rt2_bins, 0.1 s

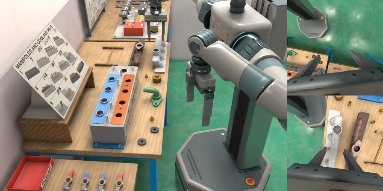R 306 -493 133, 0 0 -100, 96 -28 0, 72. L 354 400 290, 0 0 -100, -7 100 0, 128. Base. Camera 659 1167 970, -12 -79 -60, -98 18 -4

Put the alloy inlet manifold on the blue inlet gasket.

0 127 128 121 128 128 128 112 128 128 128 128 128 128 0 128 128 128
